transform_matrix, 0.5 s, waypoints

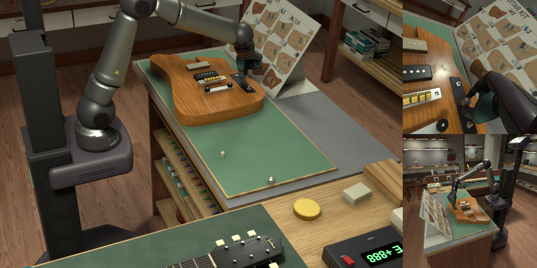R 598 80 940, 0 -1 -100, 71 71 0, 6, tips 15 31 125, 15 60 126, 7 45 63, -10 42 56, -22 42 51. Base. Camera -184 -1321 1831, 33 74 -58, 92 -39 2
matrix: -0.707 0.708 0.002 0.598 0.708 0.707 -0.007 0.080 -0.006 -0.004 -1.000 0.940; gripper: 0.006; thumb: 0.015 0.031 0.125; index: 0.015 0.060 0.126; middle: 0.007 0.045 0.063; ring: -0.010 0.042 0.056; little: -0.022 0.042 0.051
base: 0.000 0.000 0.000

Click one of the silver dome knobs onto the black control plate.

matrix: -0.707 0.708 0.002 0.598 0.708 0.707 -0.007 0.080 -0.007 -0.004 -1.000 0.936; gripper: 0.000; thumb: 0.016 0.039 0.123; index: 0.017 0.052 0.123
